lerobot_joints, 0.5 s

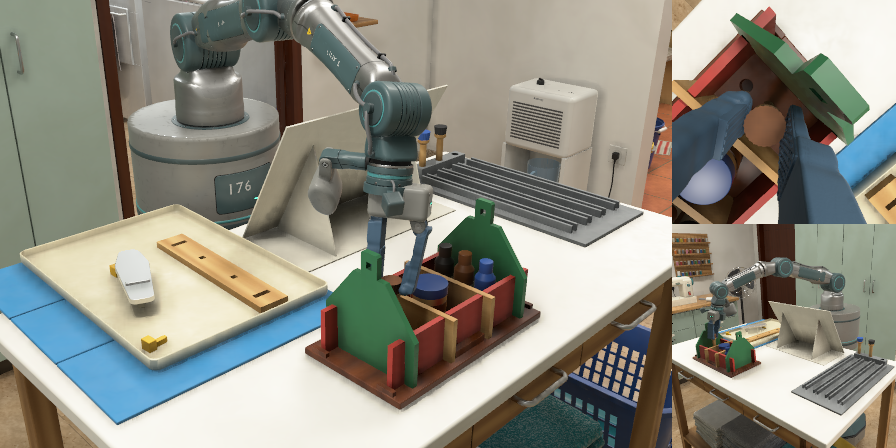R joints 10 67 42 -11 62 -131, 810 -187 982, 13 -19 -97, -82 -57 1, 28. Torso joints 264. Base. Camera 1523 -845 1513, -71 57 -41, 63 78 -1
{"j1.pos": 10.5, "j2.pos": 67.2, "j3.pos": 41.6, "j4.pos": -11.0, "j5.pos": 62.0, "j6.pos": -131.2, "grip.pos": 31, "t1.pos": 264.4, "forward.pos": 0.0, "left.pos": 0.0, "turn_left.pos": 0.0}

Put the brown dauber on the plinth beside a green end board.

{"j1.pos": 10.5, "j2.pos": 68.0, "j3.pos": 41.7, "j4.pos": -11.0, "j5.pos": 61.3, "j6.pos": -131.0, "grip.pos": 0, "t1.pos": 264.5, "forward.pos": 0.0, "left.pos": 0.0, "turn_left.pos": 0.0}
